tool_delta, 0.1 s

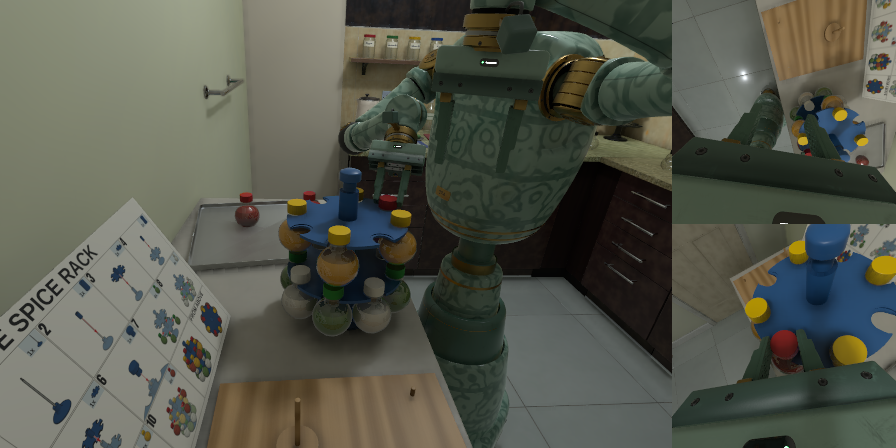R 116 276 719, -20 66 -72, -96 0 27, 35. L 169 119 461, -1 100 0, -93 -1 37, 60. Base. Camera 510, 2 42 91, 100 -4 0

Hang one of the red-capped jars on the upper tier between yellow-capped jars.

R503495503500500500490 L500500500 B500500500
